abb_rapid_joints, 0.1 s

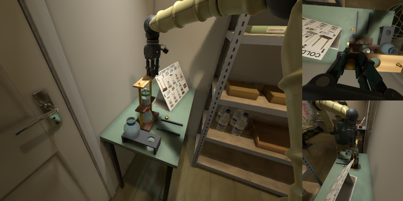R joints 141 11 38 77 149 77 163, 819 -49 1027, 0 0 -100, -78 62 0, 27. Torso joints 404. Head -3 33. Camera 139 -5 1273, 84 -4 -54, -5 -100 0
MoveAbsJ [141.1,11.1,38.1,77.3,148.6,77.0,162.9], vmax, fine, tool0;
g_MoveTo 26.6;
Set_torso [404.3];
Set_head [-3.0,33.0];

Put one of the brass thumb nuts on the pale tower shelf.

MoveAbsJ [141.0,11.1,38.2,77.2,148.7,77.2,162.8], vmax, fine, tool0;
g_MoveTo 38.4;
